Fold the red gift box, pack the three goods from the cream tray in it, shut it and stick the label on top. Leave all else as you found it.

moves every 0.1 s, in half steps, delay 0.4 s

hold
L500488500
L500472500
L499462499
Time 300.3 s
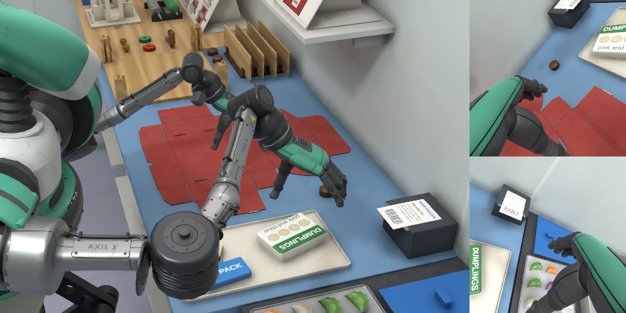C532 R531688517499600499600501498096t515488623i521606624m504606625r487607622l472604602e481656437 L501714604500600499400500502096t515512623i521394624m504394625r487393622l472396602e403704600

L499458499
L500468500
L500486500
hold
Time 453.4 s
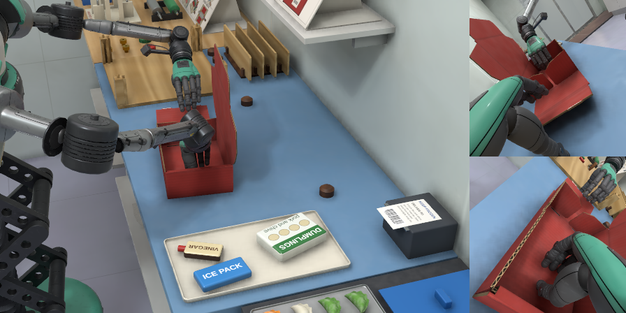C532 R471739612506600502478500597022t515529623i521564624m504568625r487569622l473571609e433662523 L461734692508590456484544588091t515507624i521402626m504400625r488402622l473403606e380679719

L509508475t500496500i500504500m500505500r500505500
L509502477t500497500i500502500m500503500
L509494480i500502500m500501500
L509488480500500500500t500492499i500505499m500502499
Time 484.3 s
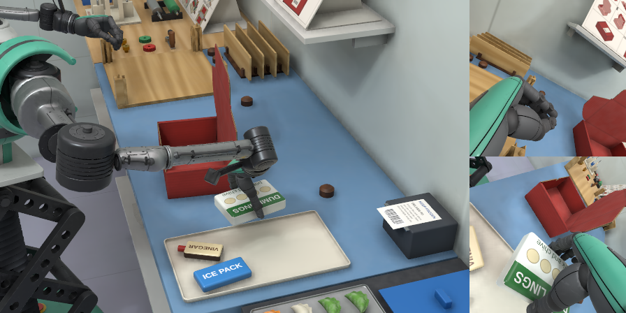C532 R502717555519598509455501590090t515495625i521602625m504597625r488597621l472596606e437652495 L414690712562531428423507437000t515459624i521449626m504451625r487449622l472447609e288662704

R440494576501512501500
R465498593501512501500
R484500602501510501500
R490500605501510501500
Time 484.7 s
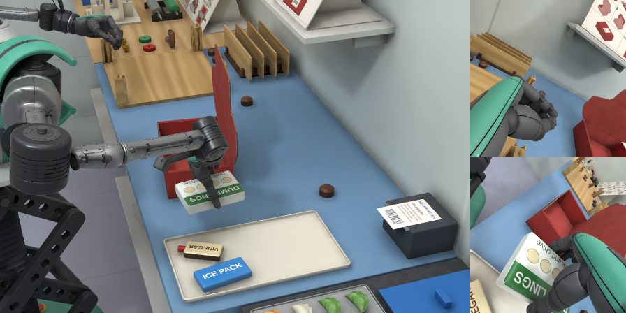C532 R481715562520598507463500593090t515495625i521602625m504597625r488597621l472596606e420648489 L414690712562531428423507437000t515459624i521449626m504451625r487449622l472447609e288662704

R493500605500510500500
R493500605501510499500
R493502605501510499500
R494514600501510499500
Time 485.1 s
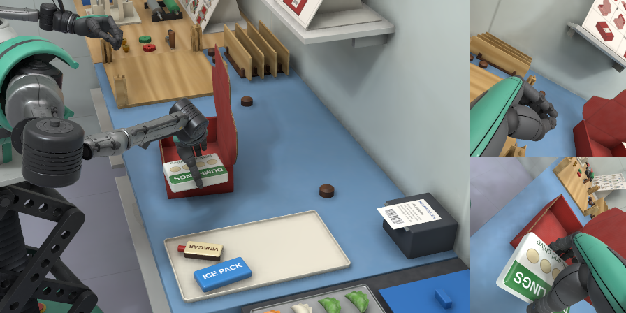C532 R474714582520598506471500596090t515495625i521602625m504597625r488597621l472596606e425646490 L414690712562531428423507437000t515459624i521449626m504451625r487449622l472447609e288662704

R496532590501510499500
R501560558
R504586524
R503584503
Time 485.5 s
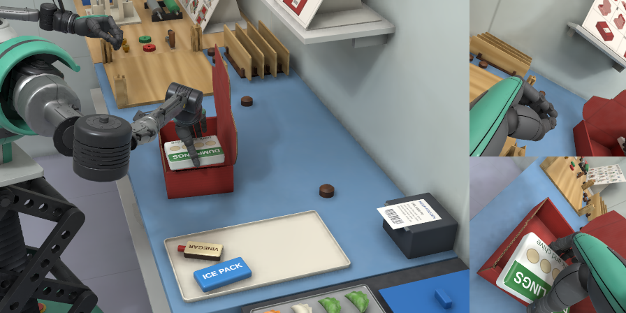C532 R472715604520598504479501598090t515495625i521602625m504597625r488597621l472596606e443650500 L414690712562531428423507437000t515459624i521449626m504451625r487449622l472447609e288662704

R503564497500500500500
R501534496
hold
R500500500
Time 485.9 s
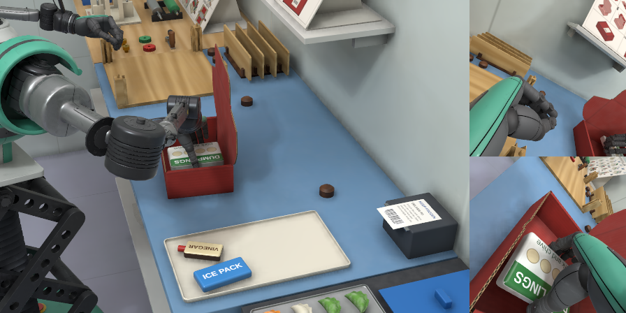C532 R472730615520598503482500598090t515495625i521602625m504597625r488597621l472596606e455657510 L414690712562531428423506437000t515459624i521449626m504451625r487449622l472447609e288662704

hold
Rt500513502i500494501r499497500
R500502500
R500506500
R500508500
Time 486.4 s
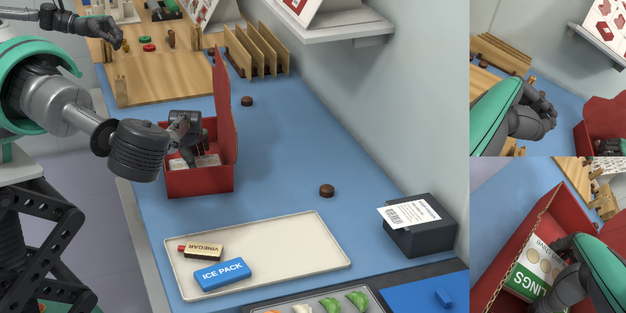C532 R472736615520598503482500598090t515495625i521602625m504597625r488597621l472596606e456659512 L414690712562531428423507437000t515459624i521449626m504451625r487449622l472447609e288662704

R500508500
R499508499
R499498499i500495501m500499500
hold
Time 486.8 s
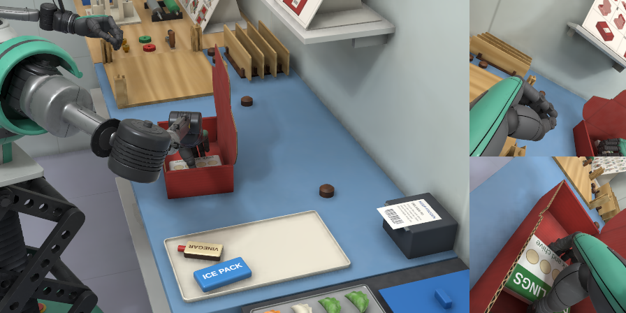C532 R472737615520598503482500598091t515494624i521602625m504596625r487596621l472596606e457660512 L414690712562531428423507437000t515459624i521449626m504451625r487449622l472447609e288662704

hold
hold
hold
hold
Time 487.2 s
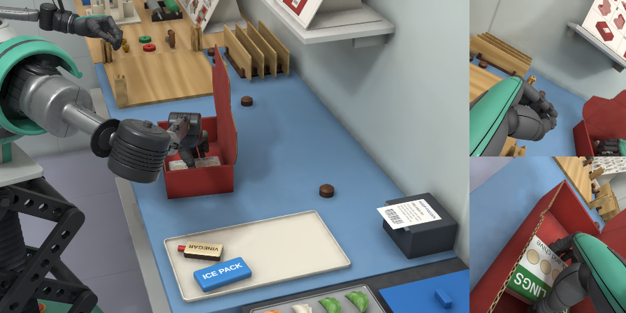C532 R472738615520598503482500598091t515493624i521602626m504596625r487596621l472596606e457660512 L414690712562531428423507437000t515459624i521449626m504451625r487449622l472447609e288662704

R501500499t501508502i500498501
Rt500501500i500500501m500499500r500499500
Rt500499500i500501500m500501500r500501500l500501500
Rt500499500i500502499m500502500r500502500l500502500
Rt500498500m500503500r500503500l500502499
Rt500498500m500503500r500503500l500502499
Rt500497499i500501500m500508500r500508500l500504498
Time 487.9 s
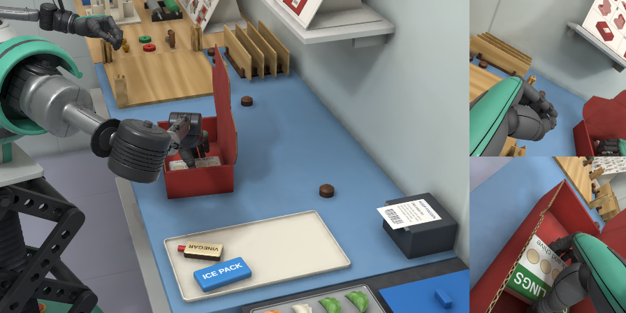C532 R472738615520598503482500598092t515492624i521601626m504597625r487596621l472596606e457660512 L414690712562531428423507437000t515459624i521449626m504451625r487449622l472447609e288662704

Rt500497499i500502500r501508500l500507497
Rt500498500r501505500l500507496
Rr501502500l500505497
hold
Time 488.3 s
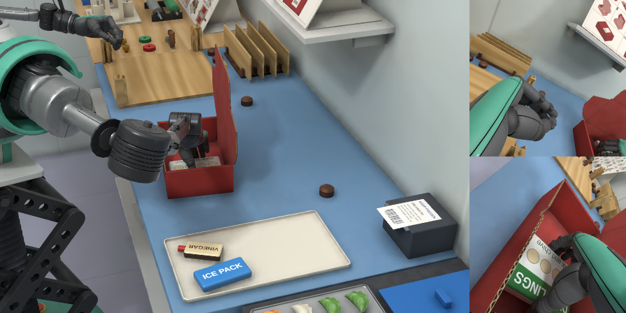C532 R472738614520598503482500598096t515489623i521604625m504600625r487600621l472597606e457660512 L414690712562531428423507437000t515459624i521449626m504451625r487449622l472447609e288662704

hold
R497486500
R496456499
R493432498
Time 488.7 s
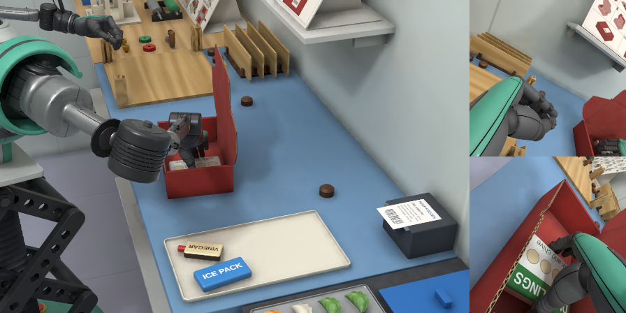C532 R472738615520598503482500598096t515487622i521604625m504606625r487607621l472604602e457660512 L414690712562531428423507437000t515459624i521449626m504451625r487449622l472447609e288662704

R493424498
R495428483500502500500i500502499
R502436451500506500500
R507452421500510500500
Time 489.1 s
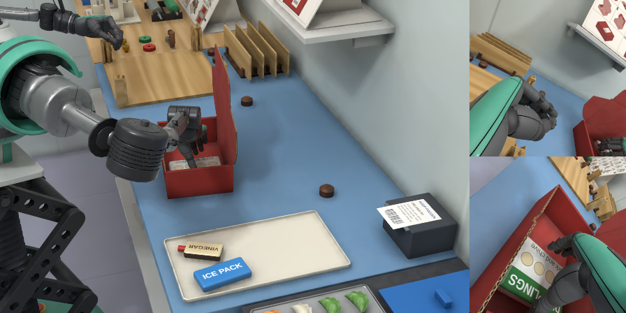C532 R472731614521598503482500598096t515487622i521604625m504606625r488607621l472605602e456658511 L414690712562531428423507437000t515459624i521449626m504451625r487449622l472447609e288662704

R507476401500514500500
R507492393500516500500e402460445
R509498391499514501500e399464453
R511498391499514501500t500509502i500498500m500495500r500494500l500496502e399472462
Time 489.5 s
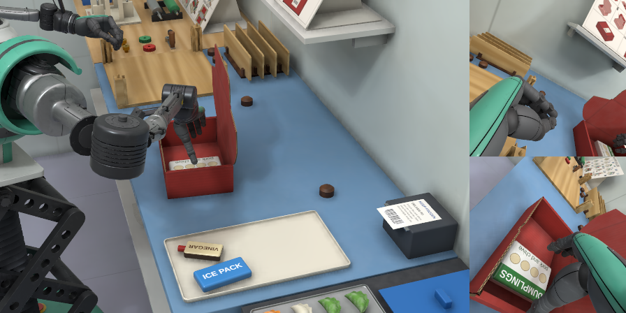C532 R472717607521598503485500599096t515487622i521602625m504606625r488607621l472605602e450653505 L414690712562531428423506437000t515459624i521449626m504451625r487449622l472447609e288662704

R510500390499516501500t500515502i500492500m500489500r500489500l500492505e400480472
R511502391500516500500t500515501i500492499m500488500r500488500l500492505
R513504390500514500500i500494499m500488500r500488500
R519506390499514501500i500494499m500495500r500494500l500494503
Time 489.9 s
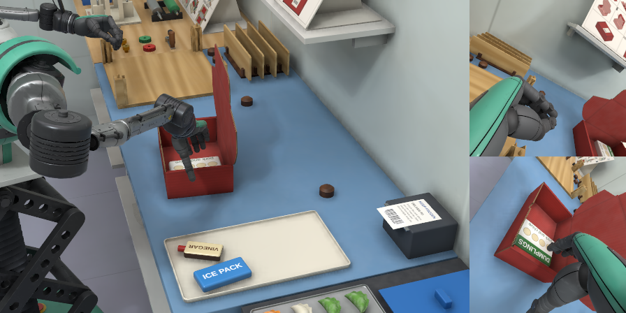C532 R473715584521598501496500600096t515487623i521602626m504606625r488607621l472605602e428643492 L414690712562531428423507437000t515459624i521449626m504451625r487449622l472447609e288662704

R521510393499514501500t500501499m500495500r500495500l500495502
R523510403499514501500t500500498m500496500r500497500l500495502
R518508421499512501500t500499500i500497500m500496500l500497501
R512506446497508500500i500499500m500499500
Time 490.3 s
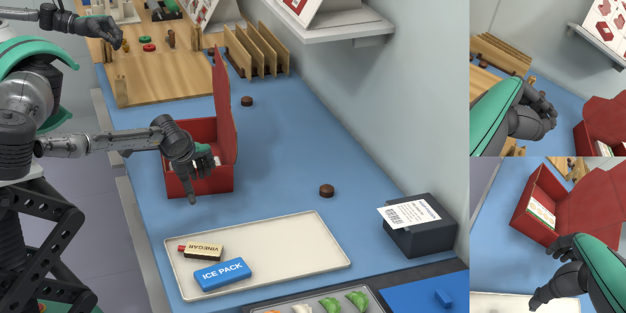C532 R476715560521598499508499600073t515504627i521592625m504592625r488592621l473595607e407641487 L414690712562531428423507437000t515459624i521449626m504451625r487449622l472447609e288662704

R506502477t500501500i500499500
Rt500507500i500497500m500499500
Rt500502500i500501500m500499500
R500500500t500502500i500499500
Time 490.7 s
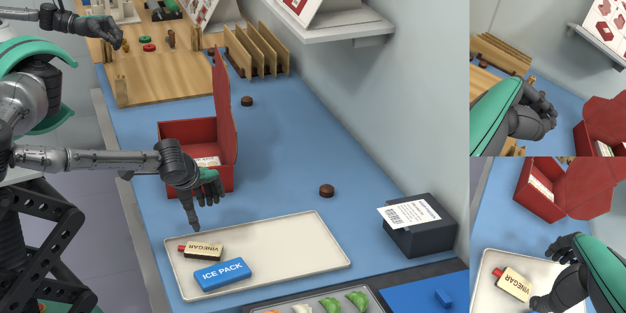C532 R480717541520598497517499599068t515504625i521587625m504587625r488588621l473590609e397643487 L414690712562531428423507437000t515459624i521449626m504451625r487449622l472447609e288662704

R500506500t500498500i500502500
R499520499
R499536499500498500500
R500550497500496500500
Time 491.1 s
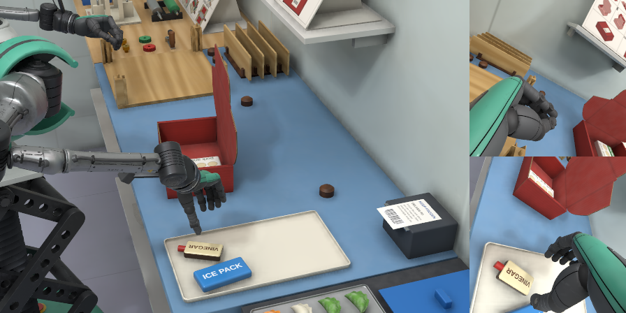C532 R480717540521598496518500598064t515508625i521586625m504587625r488588621l473588610e397643487 L414690712562531428423507437000t515459624i521449626m504451625r487449622l472447609e288662704

R499560496
R499562496500498500500
R499556499501498499500
R500544500
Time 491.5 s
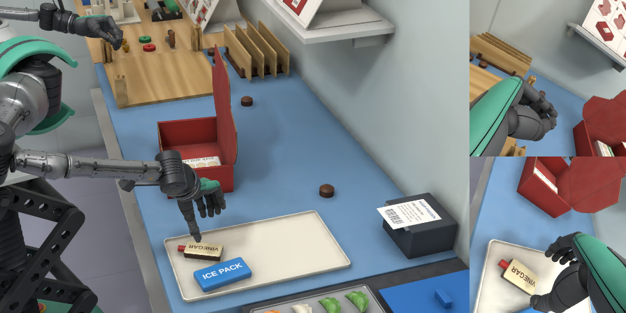C532 R480723539520598496517500599066t515506625i521587625m504587625r488588621l473588610e398644486 L414690712562531428423507437000t515459624i521449626m504451625r487449622l472447609e288662704

R500530500
hold
R499502499
R499500499i500498500m500498500r500498500l500501500
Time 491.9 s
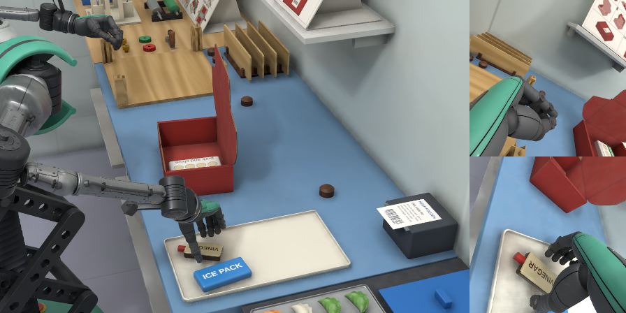C532 R480736539521598497515499599066t515506625i521587625m504587625r488588621l473588610e402648486 L414690712562531428423507437000t515459624i521449626m504451625r487449622l472447609e288662704

Rt500503500i500495500m500495500r500495500l500498500
Rr500495500
Ri500495500m500495500r500495500l499497500
Rt500503500i500495500m500495500r500495500l499497500
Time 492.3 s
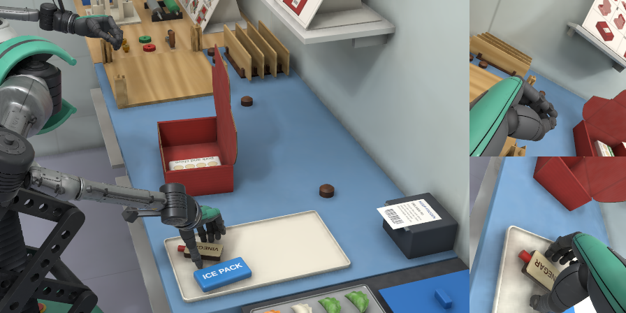C532 R480738539521598497515499599066t515506625i521587625m504587625r488588621l473588610e404649486 L414690712562531428423507437000t515459624i521449626m504451625r487449622l472447609e288662704

Rt500503500i500495500m500495500r500495500l500497500
Rt500503500i500495500m500495500r500495500l500497500
Rt500503500i500495500m500495500r500495500l500497500
Rt500504500i501495500m500495500r500495500l500497500
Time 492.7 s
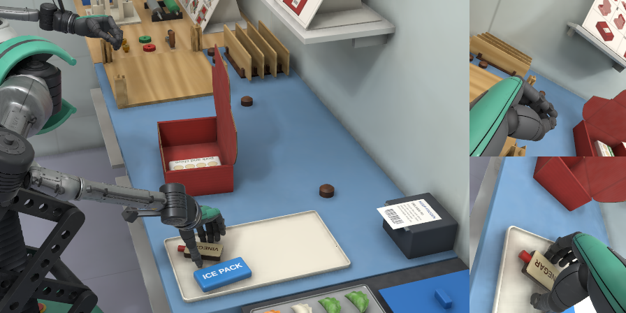C532 R480738539521598497515499599058t515509625i521582625m504581625r488582621l473585610e404649486 L414690712562531428423507437000t515459624i521449626m504451625r487449622l472447609e288662704

Rt500504500i501495500m500495500r500495500l500497500
Rt500504500i500495500m500495500r500495500l500497500
Rt500505500i500495500m500495500r500495500l500497500
Rt500505500i500495500m500495500r500495500l500497500
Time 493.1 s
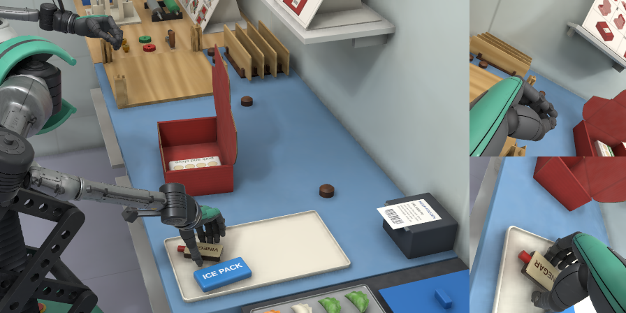C532 R480738539521598497515499599049t515512625i520577625m504575625r488576621l473581610e404649486 L414690712562531428423507437000t515459624i521449626m504451625r487449622l472447609e288662704

Rt500501500i500495500m500500499r500495500l500497500
Ri500494500r500495500l500497500
Rt500507499i500498499m500498499r500499500l500493500
Rt500513498i500496499m500496500r500499500l500491500
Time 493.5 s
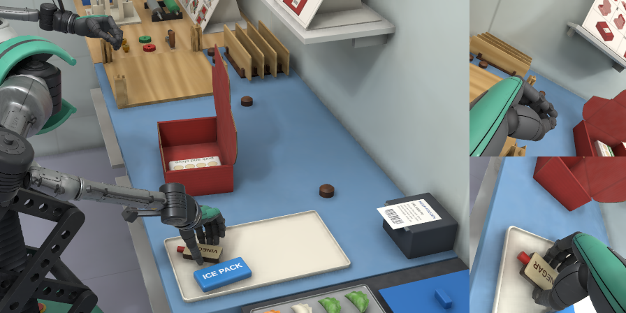C532 R480738539521598497515499599040t515516625i521572626m504570626r488570621l473577610e403649486 L414690712562531428423507437000t515459624i521449626m504451625r487449622l472447609e288662704

Rt501518497i500495499m500495500r500499500
Ri500494499r500498499
Ri500493498
Rt500515497m500495498r500497499
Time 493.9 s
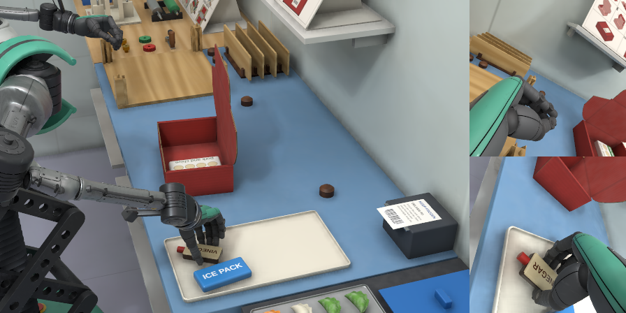C532 R480738539521598497515499599039t515516625i521570626m504569625r488567622l473572610e403649486 L414690712562531428423507437000t515459624i521449626m504451625r487449622l472447609e288662704

Rr500498500
hold
hold
R500474500499496501500
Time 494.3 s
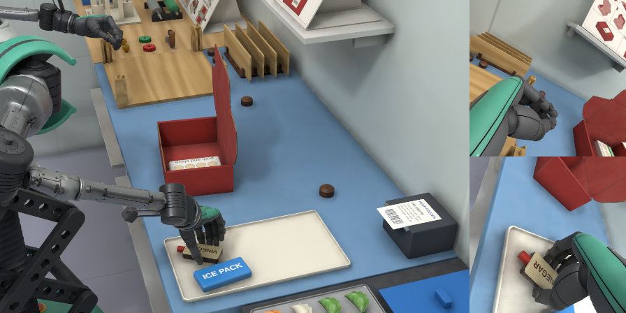C532 R480738539521598497515499599037t516518625i521571625m504569626r488568621l473566610e403649486 L414690712562531428423507437000t515459624i521449626m504451625r487449622l472447609e288662704

R500446503499494501500
R497422517500494500500
R491412537500492500500
R485428568500490500500
R482452590500490500500
R483472603500490500500e545490503
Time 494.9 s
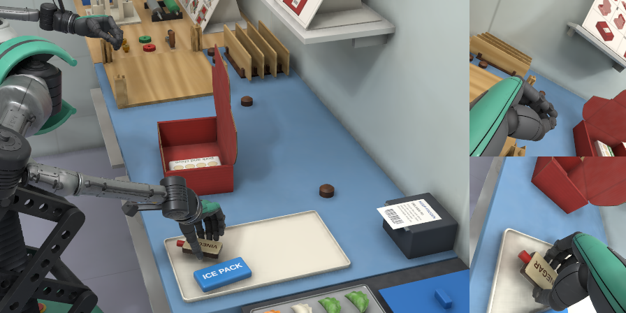C532 R480733539521598497513500599037t516518624i521571625m503569625r487568622l473566610e402648486 L414690712562531428423507437000t515459624i521449626m504451625r487449622l472447609e288662704

R484482607501490501500t499515498i500493499r500497499
R484490610503492500500
R484496610501492499500
R487498610501492499500
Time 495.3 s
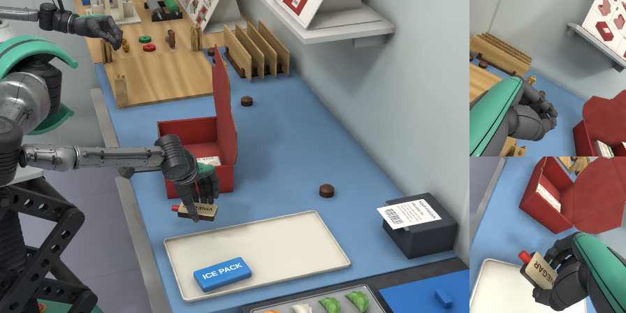C532 R477718552521598498506500600037t516518624i521571625m503569625r487568622l473566610e402642487 L414690712562531428423507437000t515459624i521449626m504451625r487449622l472447609e288662704

R490500610503492500500
R489500612501490501500
R487500610500490500500
R487500610501492499500
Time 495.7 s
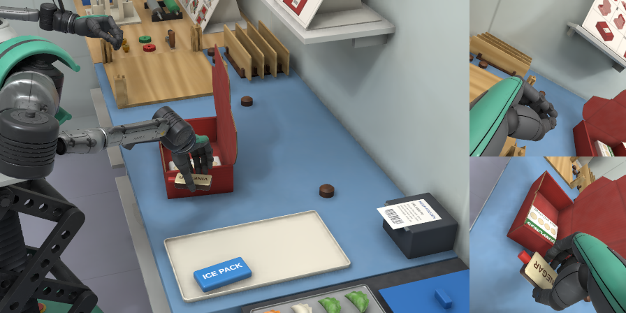C532 R474716576521598500500500600037t516518625i521571625m503569625r487567622l473566610e418641489 L414690712562531428423507437000t515459624i521449626m504451625r487449622l472447609e288662704

R489500609501492499500
R489498609501492499500
R489500609501492499500t498515497m501494498
R489510606503492500500e564540594
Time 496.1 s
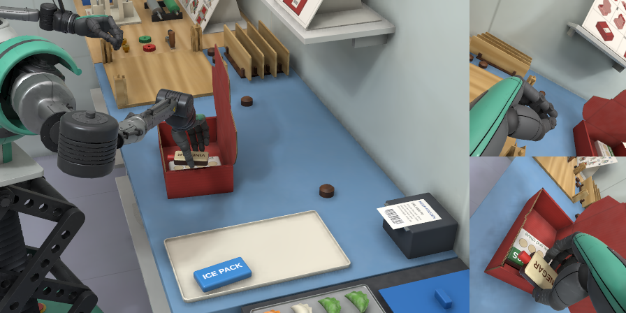C532 R471716600520598501492500600037t516518625i521571625m503569625r487567622l473566610e441648498 L414690712562531428423507437000t515459624i521449626m504451625r487449622l472447609e288662704

R490526599501492501500
R495558564500494500500
R500588525
R503588503
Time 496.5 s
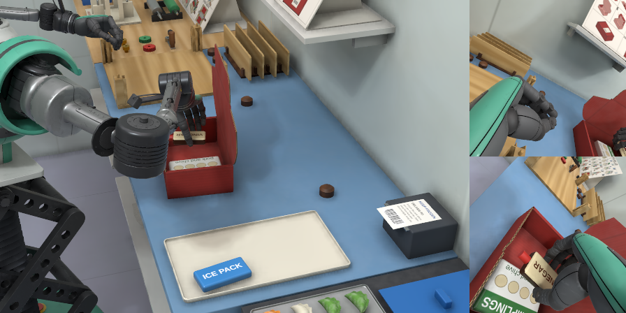C532 R469716624521598503486500599037t515518625i521571625m504569625r487567622l473566610e459659516 L414690712562531428423507437000t515459624i521449626m504451625r487449622l472447609e288662704

R501568496
R500538497
hold
hold
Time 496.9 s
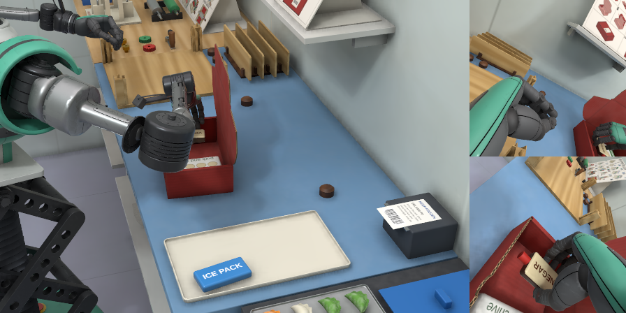C532 R468728639520598503482500598037t515517625i521570625m504569625r487567622l473566610e467667531 L414690712562531428423506437000t515459624i521449626m504451625r487449622l472447609e288662704

hold
hold
R500502497
R500508500
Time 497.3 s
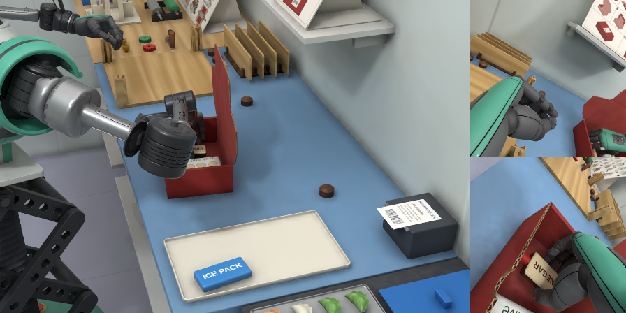C532 R468737639520598504482500598037t515517625i521570625m504569625r487567622l473566610e466670532 L414690712562531428423507437000t515459624i521449626m504451625r487449622l472447609e288662704

R500510500
R500508500
R500508500
R500498500
hold
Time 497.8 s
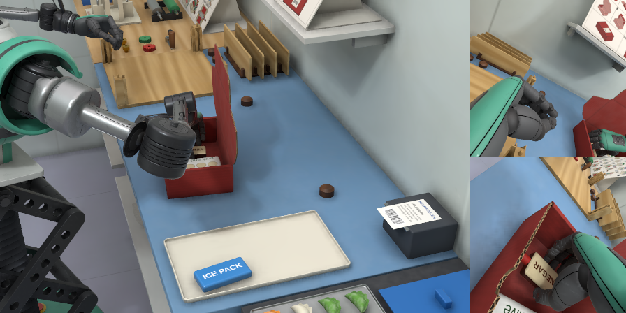C532 R468738638520598504482500598037t515517625i521570625m504569625r487567622l473566610e466670532 L414690712562531428423507437000t515459624i521449626m504451625r487449622l472447609e288662704

R500500500t500515498i500494499r501497499
hold
hold
hold
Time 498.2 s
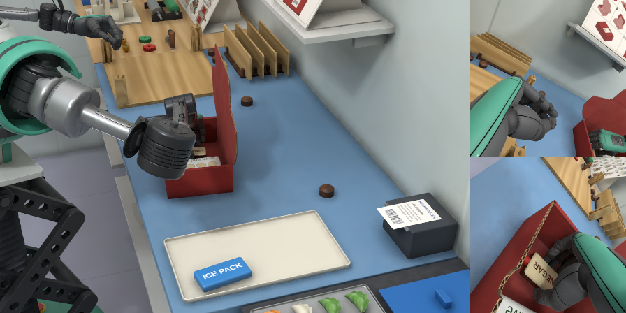C532 R468739639520598504482500598037t514517625i521570625m504569625r487567622l473566610e466671532 L414690712562531428423507437000t515459624i521449626m504451625r487449622l472447609e288662704

Rt500512498i500496499m500496499r500498500
Rt500504500i500499500m500499500r500499500
Rt500499500i500501500m500501500r500501500l500501500
Rt500499500i500501500m500501500r500501500l500502500
Rt500498500i500502500m500502500r500502500l500503500
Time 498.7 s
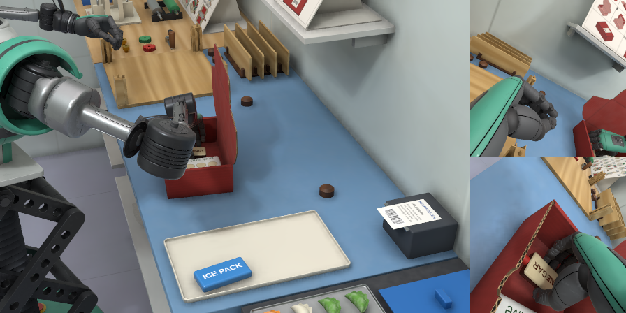C532 R468739639520598504482500598039t515516625i521571625m504569625r488568622l473566610e466671532 L414690712562531428423507437000t515459624i521449626m504451625r487449622l472447609e288662704

Rt500498500i500503500m500503500r500503500l500503500
Rt500495500i500508500m500507500r500508500l500507500
Rt500498500i500509500m500507500r500510500l500512500
Rt500500499i500508500m500506500l500511500
Rt500502500i500505500
R500494500t500502500
R496466499i500501500
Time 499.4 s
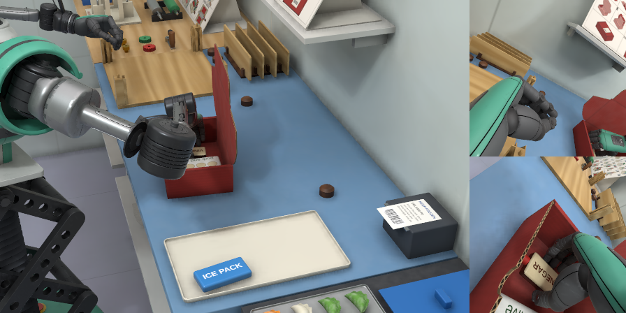C532 R468739639520598504482500598048t515512625i521576625m504575625r488574622l473572610e466671532 L414690712562531428423507437000t515459624i521449626m504451625r487449622l472447609e288662704

R494434497i500498500
R494420497i500497500
R493422493
R499430467500498500500
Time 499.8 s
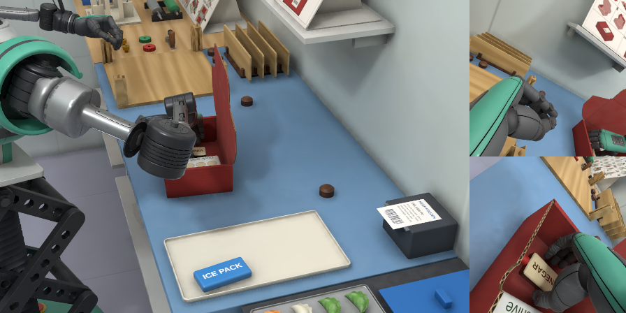C532 R468738638520598504482500598052t515514625i521582625m504579625r488579622l473581610e466671532 L414690712562531428423507437000t515459624i521449626m504451625r487449622l472447609e288662704

R507442435500496500500
R510466410500494500500
R511486397500494500500
R511498391499494501500
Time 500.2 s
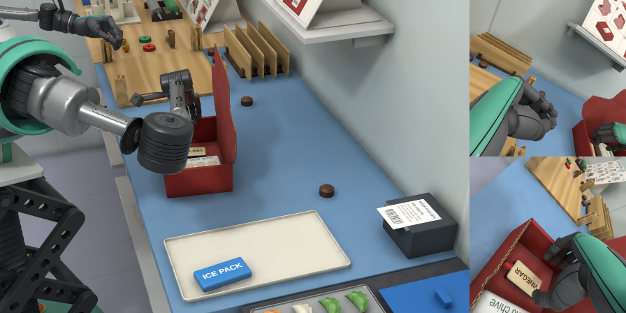C532 R467721637520598504482500598050t515514625i521580625m504579625r488579622l473581610e466666529 L414690712562531428423507437000t515459624i521449626m504451625r487449622l472447609e288662704

R513500390497494500500t500497500i500503500m500503500r500503500l499503499
R514500391499492499500t500492500i500508500m500509500r500509500l499509499
R514500391499492501500t500487500i500514500m500514500r500514500l500510498e415462441
R513502390499494501500t500488500r500512500l501508499e413472451
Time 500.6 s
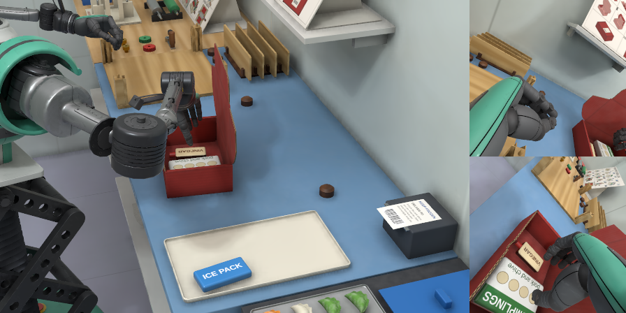C532 R469715617521598505478499598050t515514625i521579625m504579625r488579622l473581610e457657512 L414690712562531428423507437000t515459624i521449626m504451625r487449622l472447609e288662704

R513500390499494501500
R513500390499494501500
R514500391499494501500l499502499
R518502393497494500500
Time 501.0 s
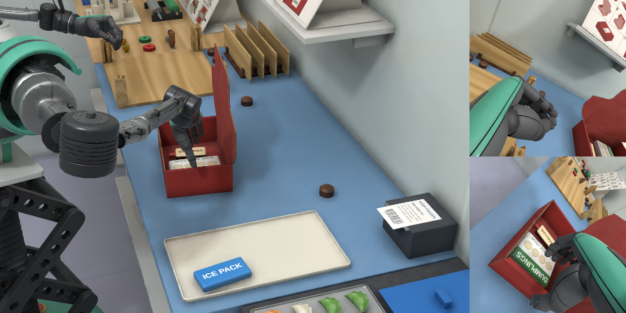C532 R471714594520598506473500596070t515505625i521590626m504590625r488590622l472591608e439647497 L414690712562531428423507437000t515459624i521449626m504451625r487449622l472447609e288662704

R524504393497494500500l499502499
R530506393499494501500
R534506394499492501500
R535508396497492500500
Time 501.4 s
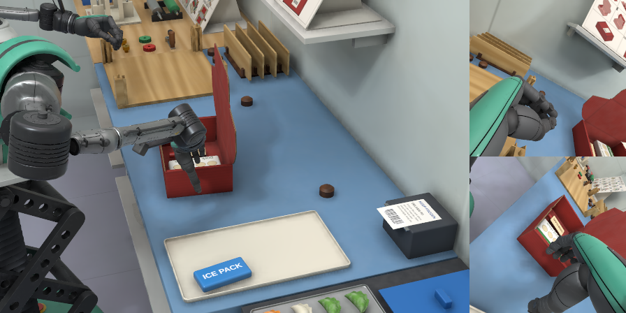C532 R474714571520598507469499595079t515499625i521594625m504593625r488594622l473594607e421642489 L414690712562531428423507437000t515459624i521449626m504451625r487449622l472447609e288662704

R537508397497494500500
R537508397499494501500
R538506402500494500500
R531506417497496500500
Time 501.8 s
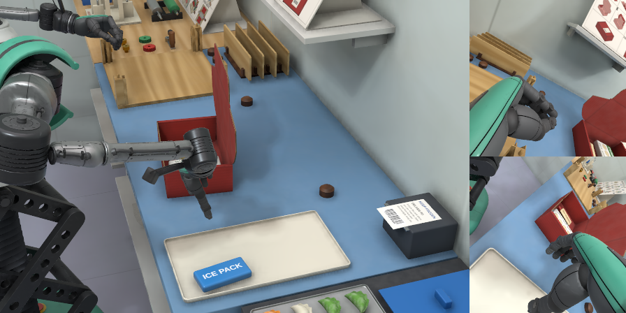C532 R480715548520598508463499593079t515499625i521594625m504593625r488594622l472595607e413643488 L414690712562531428423507437000t515459624i521449626m504451625r487449622l472447609e288662704

R522506439497496500500
R513502468
hold
hold
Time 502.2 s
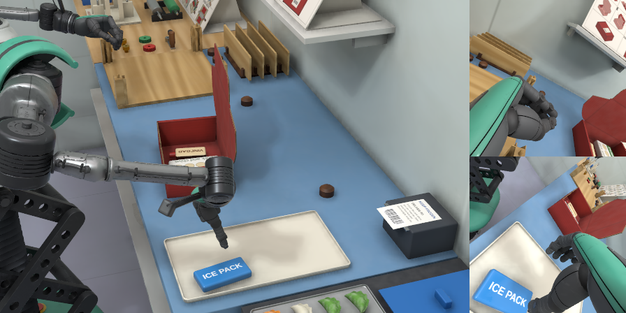C532 R488717527519598510459499591079t515499625i521594625m504593625r488594622l472595607e414645488 L414690712562531428423507437000t515459624i521449626m504451625r487449622l472447609e288662704

hold
R501514499t500503500i500495500m500495500r500496500l500496502
R504532499
R508548500t500503500m500496500r500496500
